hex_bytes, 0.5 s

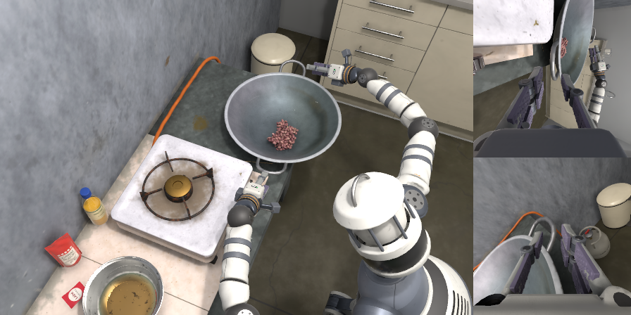R 297 1182 1206, -67 41 62, 72 56 41, 30. L 83 1164 693, 30 53 79, 17 -85 50, 30. Camera 1304, 0 83 56, 100 0 0

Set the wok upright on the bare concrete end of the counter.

95373D5027FB7F480E68771B7CE3907F57FA802639
